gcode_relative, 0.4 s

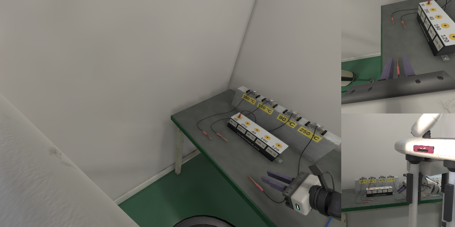R 602 -120 77, 34 71 -61, 92 -38 7, 24. Base. Camera 238 46 578, 60 41 -69, 56 -83 0

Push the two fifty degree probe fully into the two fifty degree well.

G91 G1 X-7.1 Y-6.2 Z-19.5 A3.3 B0.9 C-2.7 S24.3
